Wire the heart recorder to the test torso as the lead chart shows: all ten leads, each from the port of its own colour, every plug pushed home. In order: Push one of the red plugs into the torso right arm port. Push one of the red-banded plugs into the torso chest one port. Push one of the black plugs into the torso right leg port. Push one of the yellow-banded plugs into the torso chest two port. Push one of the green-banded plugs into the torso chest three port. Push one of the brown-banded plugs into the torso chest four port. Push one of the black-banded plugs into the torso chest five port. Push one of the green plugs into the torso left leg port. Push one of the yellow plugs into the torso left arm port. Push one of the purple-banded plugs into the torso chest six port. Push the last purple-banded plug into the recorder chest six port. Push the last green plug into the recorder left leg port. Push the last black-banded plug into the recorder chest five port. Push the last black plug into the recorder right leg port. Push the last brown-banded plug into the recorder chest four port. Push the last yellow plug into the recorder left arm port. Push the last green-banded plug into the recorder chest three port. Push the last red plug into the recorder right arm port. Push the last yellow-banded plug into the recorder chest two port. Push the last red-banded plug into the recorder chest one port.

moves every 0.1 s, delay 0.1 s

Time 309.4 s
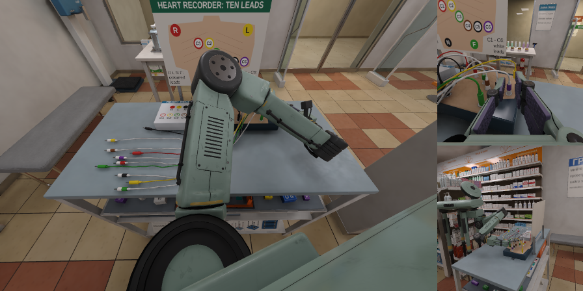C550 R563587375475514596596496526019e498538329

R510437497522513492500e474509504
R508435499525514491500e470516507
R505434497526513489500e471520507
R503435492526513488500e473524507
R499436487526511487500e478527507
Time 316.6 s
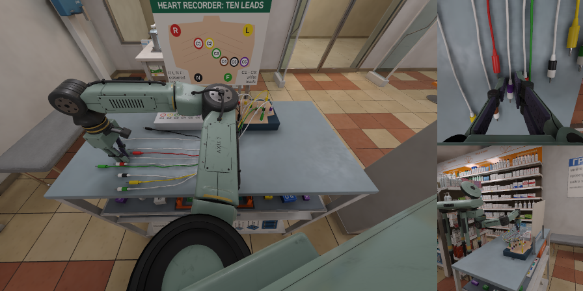C550 R411612331500600500495500400017e500560336

hold
hold
hold
hold
hold
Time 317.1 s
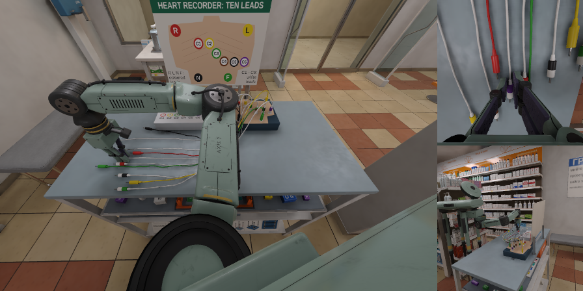C550 R411612331500600500495500400011e500560336

hold
hold
R500492501
R501480501e500486497
R503462502502499499500e499477495
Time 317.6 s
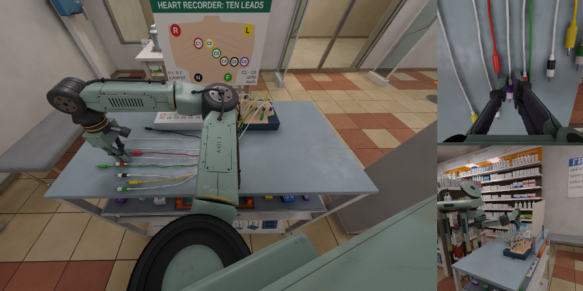C550 R411609331500600500495500400010e501560336

R507450505504496497500e498471493
R516455511509490493500e501469491
R526469517515485489500e506472490
R531482522518482487500e513476490
R532491523518481487500e517481490
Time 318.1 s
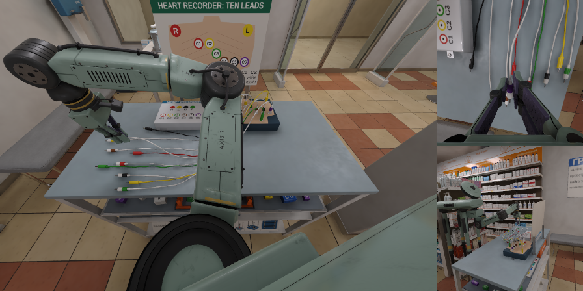C550 R419589337510598518513517402010e502546332

R532495523519481486500
R532496522519482486500
R533495523518482484500
R533494523517483483500e523484486
R533494523517484482500e522482484
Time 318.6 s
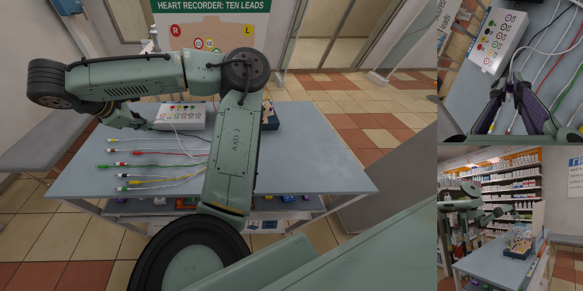C550 R437586350521581555553538424010e513537327

R533494522517485481500e521494490
R533494522517486479500e521500493
R532495522516489479500e519502494
R532494522516490478500e518500492
R531494522516491477500e519501492
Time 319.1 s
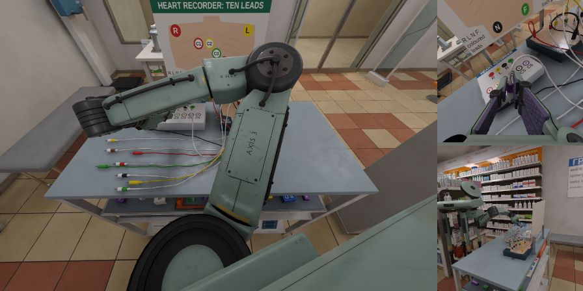C550 R455583362528549583583532453010e525534321

R531494521516491476500e522508494
R530496521515492477500e526515496
R530503524515492479500e527519495
R526512526513493483500e525522496
R518520523508495489500e521531501
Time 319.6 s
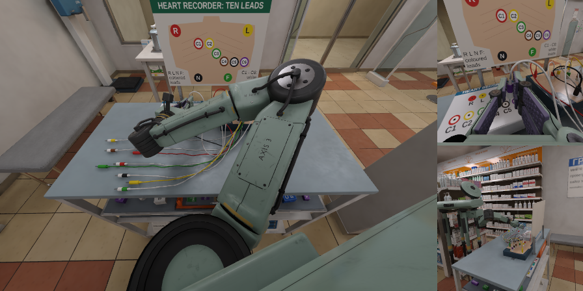C550 R470581373527515595596506472010e537539318

R510524519504498495500e512531506
R504520512
R501512507
R501506503
hold
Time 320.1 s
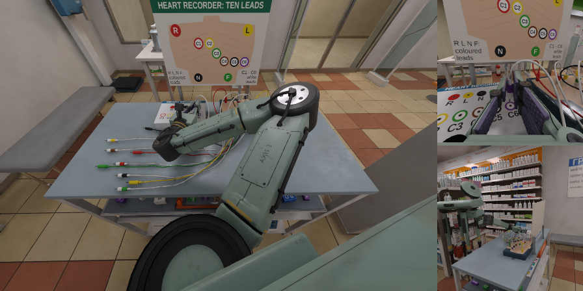C550 R475591382524504597597498476010e543551319

hold
R500500501
hold
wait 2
R500501500
R500503500
